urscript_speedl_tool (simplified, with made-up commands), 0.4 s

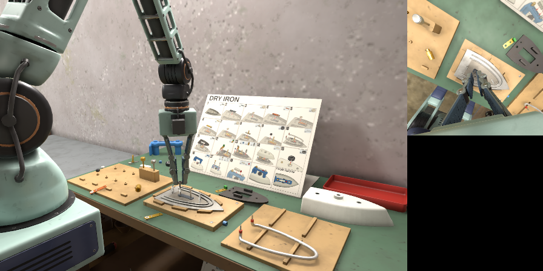R -71 286 732, 0 100 -1, 99 0 14, 12. Base. Camera 1204, 0 23 97, 100 2 0

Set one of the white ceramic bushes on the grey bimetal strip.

speedl(in_tool([0.001, 0.000, 0.009, 0.00, 0.00, 0.00]), a=5)
rq_move(255)
set_base([0.000, 0.000, 0.000])
